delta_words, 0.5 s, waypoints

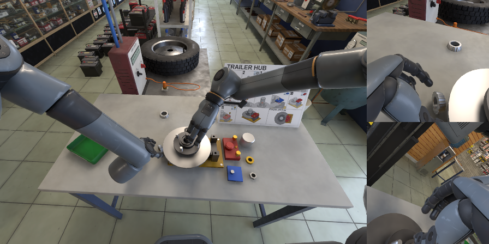R 51 456 325, -28 96 -8, -48 -21 -85, 32, tips 17 23 124, 26 71 124, 6 71 125, -13 40 66. L -120 575 346, 54 78 31, 60 -9 -80, 38, tips 17 -9 124, 27 -82 125, 6 -44 75, -13 -40 67. Head -2 49. Camera 1481, 0 75 66, 100 0 0

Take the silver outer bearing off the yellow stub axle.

R right 1 tipaway 0 open 1t500500500i500500500m500500500r500500500 L right 8 down 14 away 8 tipleft 1 close 15t500488499i499513498m500500497r500500497
